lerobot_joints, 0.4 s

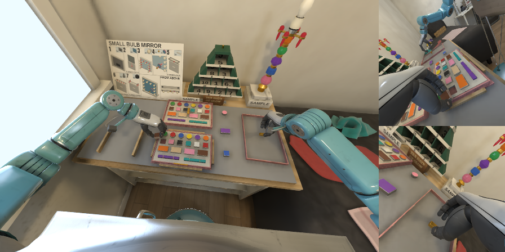R joints 26 47 -26 112 27 -72 40, 509 -308 835, 2 0 -100, 100 -8 2, 29, tips 15 25 124, 21 69 126, 4 69 125. L joints 40 39 -37 93 85 -75 -53, 458 172 824, -7 -11 -99, -14 99 -9, 20, tips 15 -28 124, 21 -63 125, 4 -62 125. Torso joints 285. Base. Head 4 54. Camera 150 5 1330, 59 4 -81, 7 -100 0
{"right_j1.pos": 25.6, "right_j2.pos": 47.2, "right_j3.pos": -25.9, "right_j4.pos": 112.4, "right_j5.pos": 27.1, "right_j6.pos": -72.4, "right_j7.pos": 40.1, "right_grip.pos": 30, "right_thumb_x.pos": 14.8, "right_thumb_y.pos": 25.3, "right_thumb_z.pos": 124.3, "right_index_x.pos": 20.9, "right_index_y.pos": 69.0, "right_index_z.pos": 125.7, "right_middle_x.pos": 3.6, "right_middle_y.pos": 68.8, "right_middle_z.pos": 125.5, "left_j1.pos": 40.0, "left_j2.pos": 39.2, "left_j3.pos": -36.6, "left_j4.pos": 93.0, "left_j5.pos": 85.1, "left_j6.pos": -74.9, "left_j7.pos": -52.9, "left_grip.pos": 21, "left_thumb_x.pos": 15.5, "left_thumb_y.pos": -27.6, "left_thumb_z.pos": 124.1, "left_index_x.pos": 21.2, "left_index_y.pos": -63.1, "left_index_z.pos": 125.5, "left_middle_x.pos": 4.0, "left_middle_y.pos": -62.4, "left_middle_z.pos": 125.5, "t1.pos": 285.0, "forward.pos": 0.0, "left.pos": 0.0, "turn_left.pos": 0.0, "pan.pos": 4.1, "tilt.pos": 54.0}

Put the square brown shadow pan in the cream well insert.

{"right_j1.pos": 25.4, "right_j2.pos": 47.7, "right_j3.pos": -25.5, "right_j4.pos": 111.7, "right_j5.pos": 27.6, "right_j6.pos": -71.4, "right_j7.pos": 39.6, "right_grip.pos": 30, "right_thumb_x.pos": 14.7, "right_thumb_y.pos": 25.4, "right_thumb_z.pos": 124.3, "right_index_x.pos": 20.9, "right_index_y.pos": 69.3, "right_index_z.pos": 125.7, "right_middle_x.pos": 3.6, "right_middle_y.pos": 68.9, "right_middle_z.pos": 125.4, "left_j1.pos": 41.9, "left_j2.pos": 35.5, "left_j3.pos": -39.7, "left_j4.pos": 90.7, "left_j5.pos": 87.0, "left_j6.pos": -79.2, "left_j7.pos": -60.1, "left_grip.pos": 5, "left_thumb_x.pos": 16.2, "left_thumb_y.pos": -40.8, "left_thumb_z.pos": 120.5, "left_index_x.pos": 20.8, "left_index_y.pos": -55.2, "left_index_z.pos": 123.3, "left_middle_x.pos": 3.8, "left_middle_y.pos": -57.3, "left_middle_z.pos": 123.3, "t1.pos": 285.0, "forward.pos": -0.1, "left.pos": 0.0, "turn_left.pos": 0.0, "pan.pos": 4.2, "tilt.pos": 53.9}
